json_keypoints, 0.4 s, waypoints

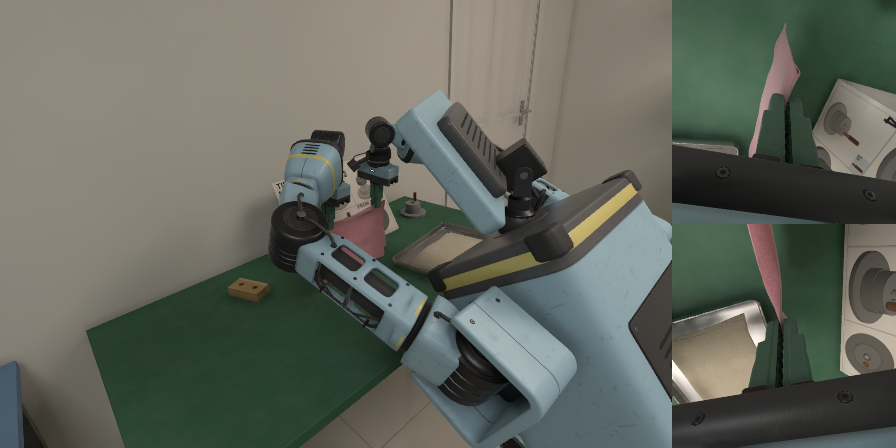R 605 -75 1010, 12 1 -99, 99 10 12, 2. L 591 116 1013, 12 2 -99, 99 8 12, 2. Base. Camera -125 642 1395, 73 -56 -40, -64 -76 -9
{"right": {"points": [590.6, -76.4, 1129.2, 594.2, -76.5, 1008.7, 616.1, -74.3, 1011.4]}, "left": {"points": [576.2, 113.0, 1132.0, 601.7, 116.6, 1014.3, 579.7, 114.8, 1011.5]}, "base": [0.0, 0.0, 0.000]}

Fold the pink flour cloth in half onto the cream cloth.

{"right": {"points": [632.1, -135.2, 1127.5, 643.7, -134.9, 1007.5, 666.1, -131.7, 1011.9]}, "left": {"points": [609.6, 52.4, 1129.0, 644.1, 58.0, 1013.7, 621.7, 55.2, 1009.1]}, "base": [-0.1, -0.2, 0.000]}
